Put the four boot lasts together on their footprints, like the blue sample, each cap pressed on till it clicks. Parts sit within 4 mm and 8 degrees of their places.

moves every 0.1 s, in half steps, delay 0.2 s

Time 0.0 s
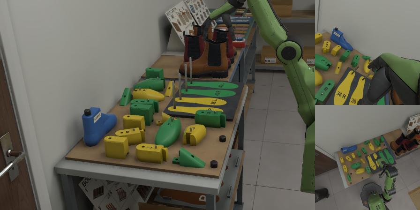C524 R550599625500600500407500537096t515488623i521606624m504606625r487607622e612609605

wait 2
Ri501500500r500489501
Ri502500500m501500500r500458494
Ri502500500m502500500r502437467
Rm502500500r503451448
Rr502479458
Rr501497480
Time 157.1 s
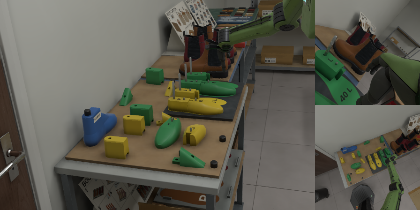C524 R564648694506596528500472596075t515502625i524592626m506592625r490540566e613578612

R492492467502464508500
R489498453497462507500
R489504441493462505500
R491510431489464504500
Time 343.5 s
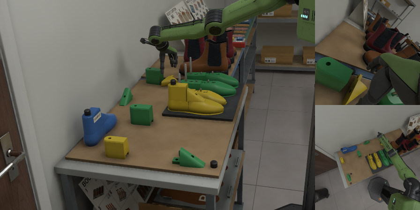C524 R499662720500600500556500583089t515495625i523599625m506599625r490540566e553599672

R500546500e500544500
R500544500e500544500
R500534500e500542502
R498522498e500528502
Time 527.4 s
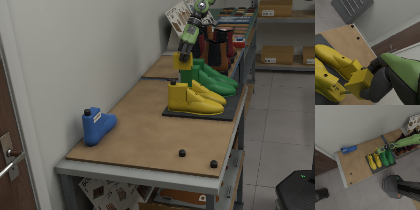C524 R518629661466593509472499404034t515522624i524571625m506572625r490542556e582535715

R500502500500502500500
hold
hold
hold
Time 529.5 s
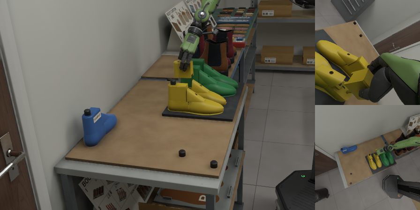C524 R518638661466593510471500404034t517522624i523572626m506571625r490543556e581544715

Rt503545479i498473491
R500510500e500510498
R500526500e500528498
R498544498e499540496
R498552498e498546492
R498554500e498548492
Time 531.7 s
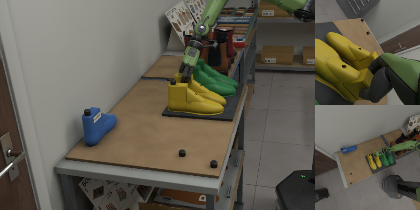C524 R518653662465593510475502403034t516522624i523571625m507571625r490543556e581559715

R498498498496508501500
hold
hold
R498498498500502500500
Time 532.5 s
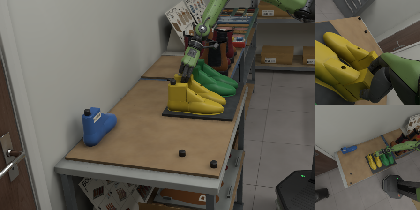C524 R518654661466593510471500404034t515522624i523571625m508571625r490543556e581560715

hold
hold
R498500500t501527492i499486496m499487495
Rt500503500i500499500m500499500
Rt500499500i500501500m500501500
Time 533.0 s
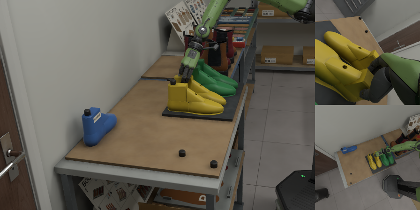C524 R518655661466593510471500404035t515521624i523571625m508571625r490543556e581561715

Rt500498500i499503500m500502500
Rt500498500i499504500m500503500
Rt500493500i500507500m500506500r500499502
Rt500491500i501508500m499509500r500499505
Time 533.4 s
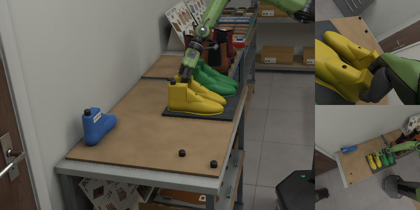C524 R517655661465593510471500404041t515518624i523574626m508574626r490543556e581561714

Rt500495500i501505500m499506500r500499505
Rt500499500m499502500r500499505
Rr500499505
Rt500501500r500499504
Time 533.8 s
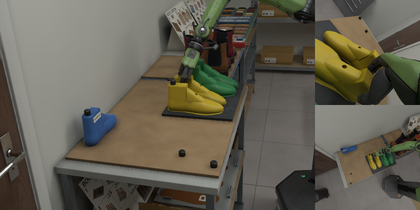C524 R517655662465593510471500404055t515511625i523581626m507582626r490542562e581561714

hold
hold
R500496500
R500484500e500486500
R500466500e500468500
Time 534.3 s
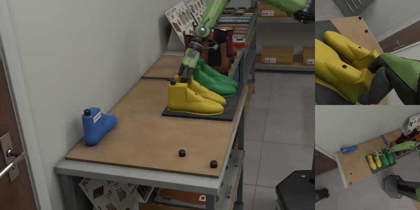C524 R517655661465593510471500404054t515512625i523581626m507581626r490541566e581561715

R502452500e500454502
R502444500e501452506
R502444500e501452506
R502450502e501454504
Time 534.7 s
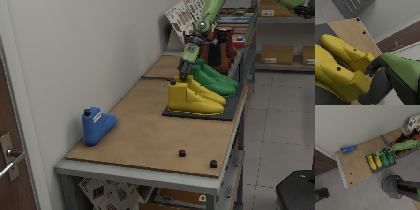C524 R517646661465593510471499404054t515512625i523581626m507581626r490541566e581553715

R502462502502500500500e500456498
R502478500e497472496
R500492500e499490496
hold
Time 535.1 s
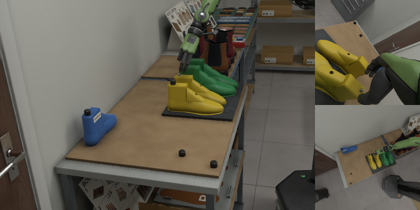C524 R518638661465593510471500404054t515512625i523581626m507581626r490541566e581544715

hold
hold
hold
B500500505
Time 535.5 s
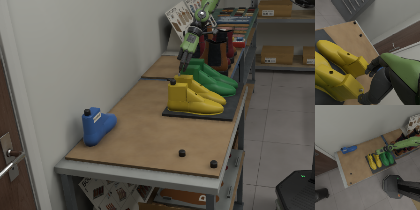C524 R517638662465593510471500404054t515512625i523581626m507581626r490541566e581544715

B500500514
B500500521
B500500518
R502500498 B503500512
B512500515
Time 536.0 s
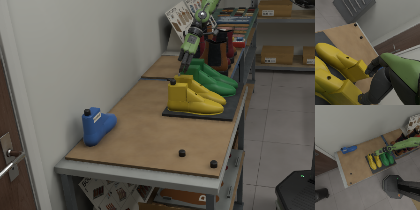C524 R518638654465593509475500403054t515512625i523581626m507581626r490541566e580544709

B525501526
R496502491 B538501537
B549501546
B558502556
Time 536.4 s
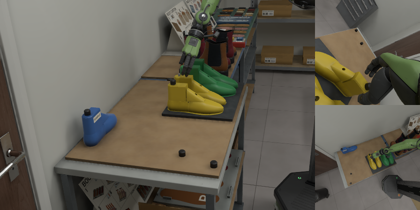C524 R517637635464593505483499401054t515512625i523581626m507581626r490541566e571544691

R501500496 B563503565
B564503569
B562503568
B558502563
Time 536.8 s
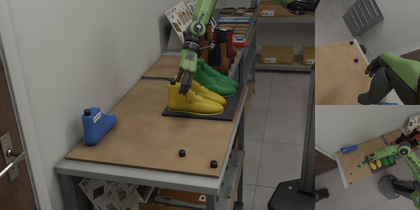C524 R512638582464593499501500400054t515512625i523581626m507581626r490541566e556544645

B550502556
B540501546
B528500532
R502496508 B514500515
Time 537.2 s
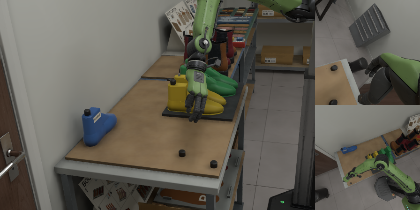C524 R518638530465593493520500402054t515512625i523581626m507581626r490541566e550544603

R498496513
hold
hold
hold
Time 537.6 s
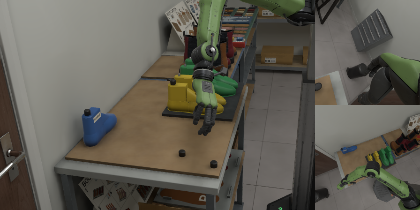C524 R520638520465593492523500403054t515512625i523581626m507581626r490541566e549544598

hold
hold
hold
R500498502
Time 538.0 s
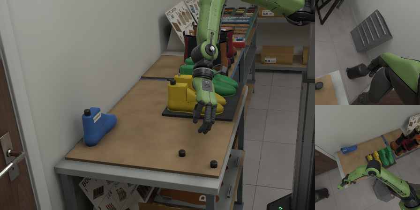C524 R521638519465593491524500403054t515512625i523581626m507581626r490541566e549544598

hold
hold
R487512517501504494500t500505500i500495500m499494500
R474524536503508485500
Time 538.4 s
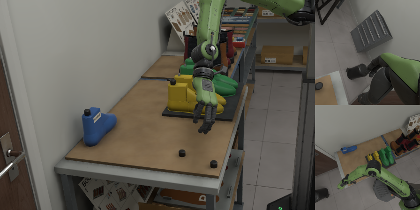C524 R521638520465593491524500403054t515512625i523581626m507581626r490541566e549544598

R464534554504510479500t500505500i500495500m500494500
R459536561504512477500t500504500i500495500m500495500
R462538565503512475500t500504500
R466536566503512475500t499500500i500499500m500499500
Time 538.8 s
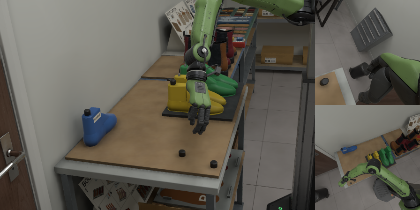C524 R516643528475597495518499402043t515517625i523576626m506575626r490541566e545551604

R469534569504514477500t500508498i500496499m500496498
R471534569504514477500t500502500i500499500m500500499
R480526555503510483500t500506499i500496499m500497499
R489518537502506489500t500498501i500501500m500502501
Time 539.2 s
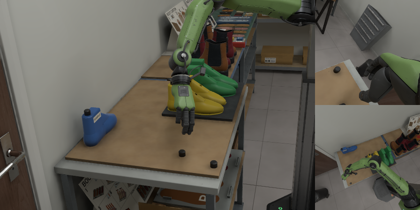C524 R509651542492600498508499400033t515523624i523571625m506570625r490541566e542559613

R495506517
R499502506502500498500
hold
hold
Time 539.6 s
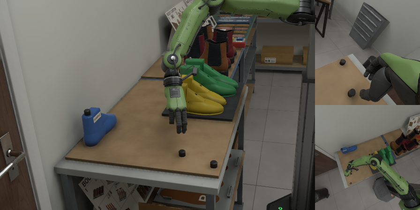C524 R507654549500600499505499400034t515522625i523572625m506572625r490541566e541562616

hold
R502508498e500506498
R502522498e500520498
R500538500e500538500
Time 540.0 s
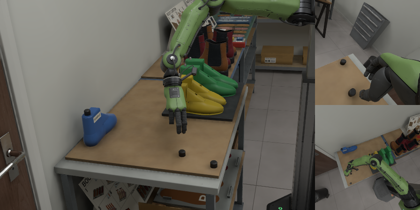C524 R507654549500600500505500400035t515522625i523572625m506572625r490541566e541562616

R498552500e500546500
R500560500e500548500
R500556498500500500500e500546500
R499550496e500546500
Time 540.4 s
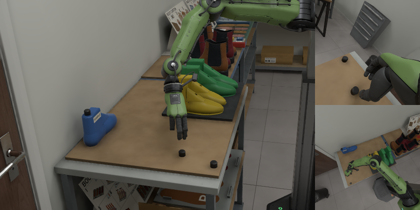C524 R507663549500600500505500400035t515522625i523572625m506572625r490541566e541571616

R497546496e500544500
R498546498e500546500
R498540498e500544502
R500526498e500534500
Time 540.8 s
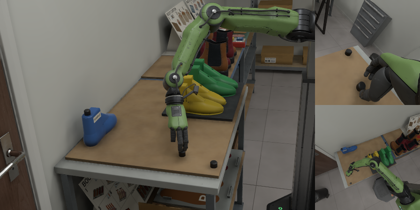C524 R507673549499600501504501400035t515522625i523572625m506572625r490541566e541581615

hold
hold
hold
hold
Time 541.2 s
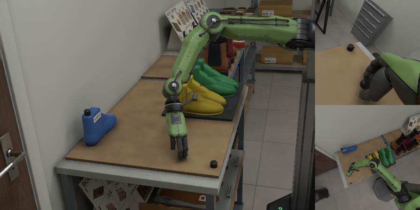C524 R507678549500600500505500400035t515522625i523572625m506572625r490541566e541586615

hold
Rt500508500i500494500m500493500
Rt500511500i500489500m500489500
Rt500503499i500499500m500499499
Rt500507499i500498500m500497499r500500499
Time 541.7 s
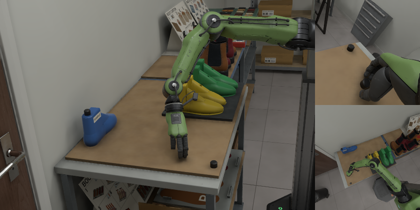C524 R507678549500600500505500400028t515525625i524569625m506568626r490541566e541586616

Rt500508498i500498499m500497499r500500497
hold
Rr500500497
Ri499497500r500500497
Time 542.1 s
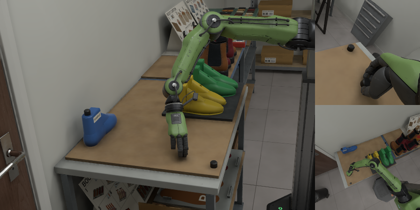C524 R507678549500600500505500400018t515532624i524565625m506564625r490541564e541586616

hold
Rt501505499m500497499r500500497
hold
hold
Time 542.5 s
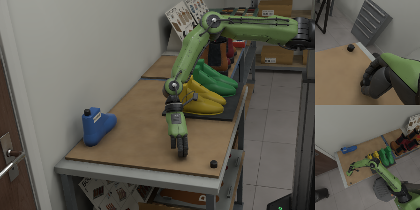C524 R507678549500600500505500400017t515532624i523565626m506564625r490541560e541586616

R500498500i500496499m500497499r500501499
R500490500e500492500
R500478500e500480500
R502466500e500466500
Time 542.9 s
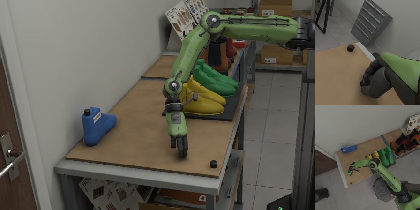C524 R507678549500600500505500400017t515532624i524565626m506564625r490541558e541585616

R502456500e500460500
R502448500e500454500
R500442502e500452502
R502444502e500454502
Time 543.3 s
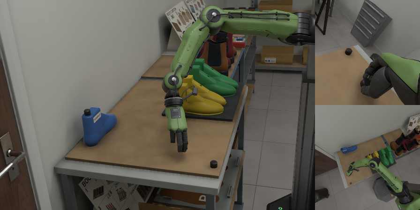C524 R507670549500600500505500400017t515532624i524565625m506564625r490542558e541577615

R502450502e500454502
R502450502e500454500
R502452502e500454500
R503454504e500454500
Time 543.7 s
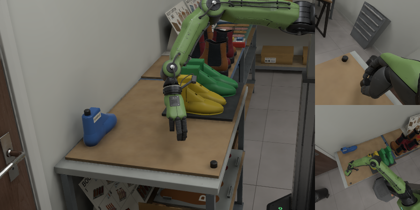C524 R506659549501600500505500400017t515532624i524565625m506564625r490542558e541566615

R503452504e500454502
R502450502e500454502
R502450502e500454500
R504450501e500454500
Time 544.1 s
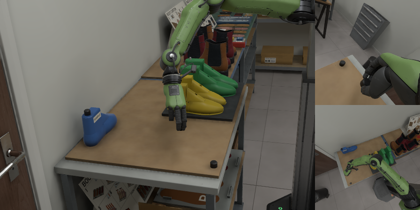C524 R506649549501600500505500400017t515532624i524565625m506564625r490542558e541556616

R502450502e500454500
R502452502e500454500
R502458502e500456500
R502470502e500462500
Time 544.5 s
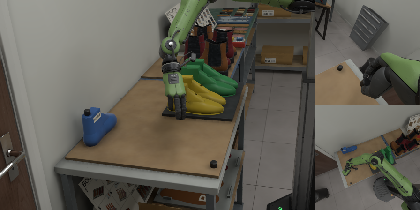C524 R507639549501600500505500400017t515532624i524565625m506564625r490542558e541546615

R502484502e500478502
hold
hold
hold
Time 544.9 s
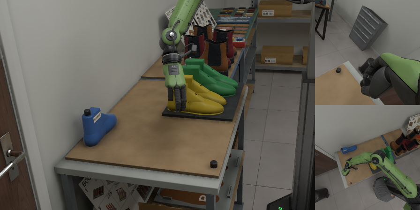C524 R507634549500600500505500400017t515532624i524565625m506564625r490542558e541541616

hold
hold
B497500497
R500498500 B489500488
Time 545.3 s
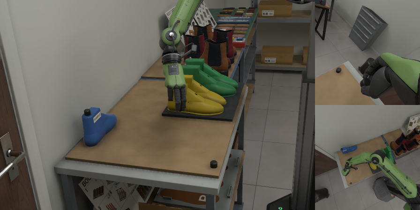C524 R507634549500600500505500400017t515532624i524565625m506564625r490542558e541541616

B476501473
B463502456
R501494516 B451503444
B443503436
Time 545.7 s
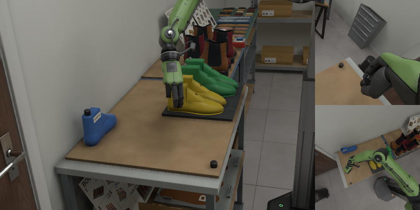C524 R504634567500600501498501400017t515532624i524565625m506564625r490542558e543541633

R503496507 B438504431
B436504428
B437504430
B441504435
